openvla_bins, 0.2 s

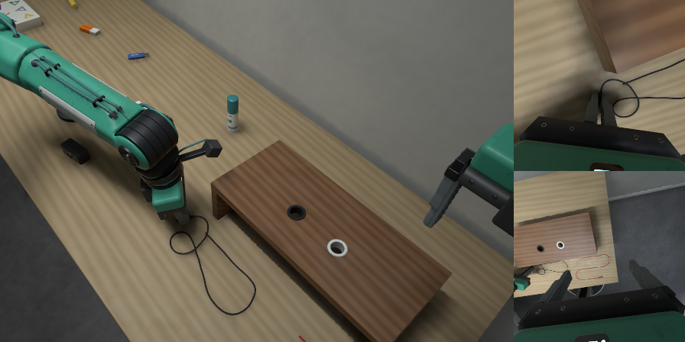R 224 80 402, -4 66 75, 67 58 -47, 110. L -139 84 794, 13 63 76, 18 74 -65, 7. Camera 1470, 4 -66 -75

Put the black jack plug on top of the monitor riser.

128 128 128 128 128 128 255 128 125 124 128 128 128 0
